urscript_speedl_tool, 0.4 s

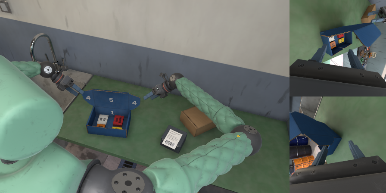R 66 934 952, -70 71 5, 60 54 59, 66. L -343 885 923, 68 73 -5, 64 -63 -45, 66. Base. Camera 1111, 3 70 72, 100 -4 0

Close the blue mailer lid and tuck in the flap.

speedl(in_tool([-0.001, 0.002, -0.001, 0.00, 0.00, 0.00]), a=5) # right
rq_move(103) # right
speedl(in_tool([0.080, -0.168, 0.042, -0.09, 0.02, 0.61]), a=5) # left
rq_move(102) # left
set_base([-0.001, 0.000, 0.003])
